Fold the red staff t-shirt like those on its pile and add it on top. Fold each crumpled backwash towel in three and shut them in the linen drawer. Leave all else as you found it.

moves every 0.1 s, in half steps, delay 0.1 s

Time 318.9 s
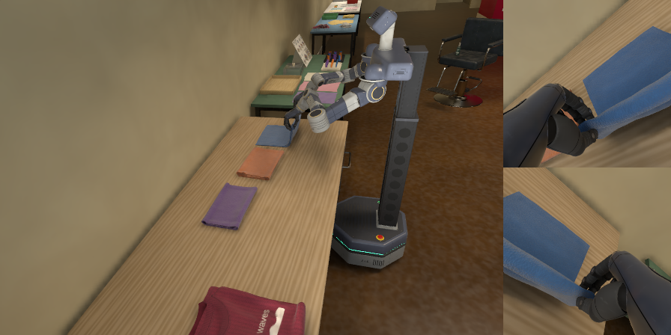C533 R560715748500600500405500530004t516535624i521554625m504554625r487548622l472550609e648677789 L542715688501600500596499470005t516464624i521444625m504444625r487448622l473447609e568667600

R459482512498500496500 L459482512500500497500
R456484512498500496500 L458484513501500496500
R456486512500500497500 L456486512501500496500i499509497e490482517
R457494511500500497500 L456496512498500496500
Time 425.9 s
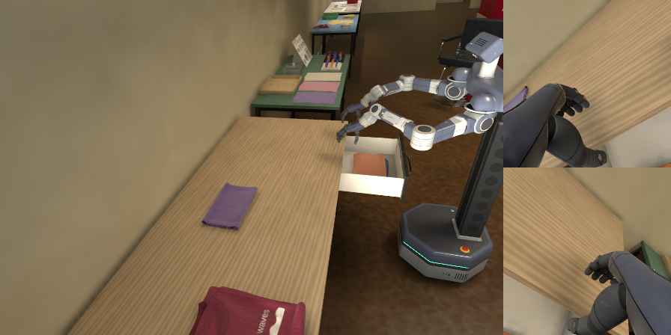C533 R636725710487599504405486529072t515503625i521591625m504591625r488592622l472593608e731682748 L617725650486599504595514471072t515497625i521409625m504409625r487409622l472407608e677682565

B512522499
B515527499
B517531500
B520535500
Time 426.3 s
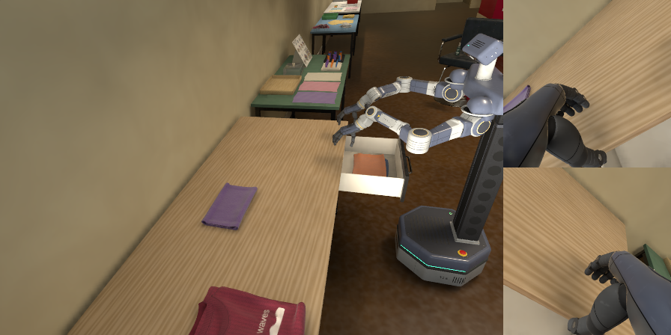C533 R628725703487599504405486529072t515503625i521591625m504591625r488592622l472593608e724682741 L609725643487599504595514470072t515497625i521409625m504409625r487409622l472407608e669682558

B522539499
B524543499
B526547500
B528550500
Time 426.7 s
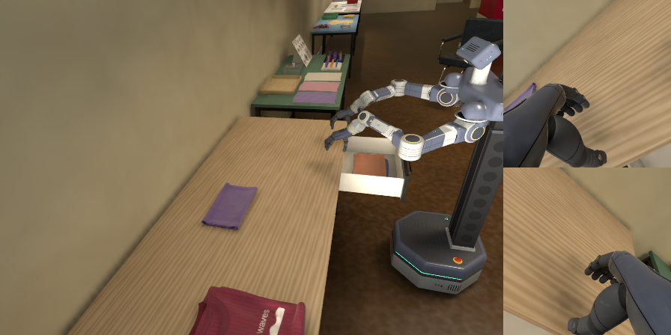C533 R614725690487599504405486529072t515503625i521591625m504591625r488592622l472593608e710682727 L595725630487599504594514470072t515497625i521409625m504409625r487409622l472407608e655682545

B530553499
B531556499
B532558499
B533560499
